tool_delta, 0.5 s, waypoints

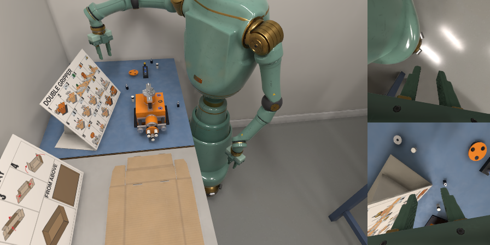R -394 628 1101, 5 100 -6, 66 1 75, 43. L 332 1155 788, 0 100 0, 63 0 -78, 30. Base. Camera 1638, 2 71 70, 100 -3 0

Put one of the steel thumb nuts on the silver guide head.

R588449499506498569500 L500500500 B500500500
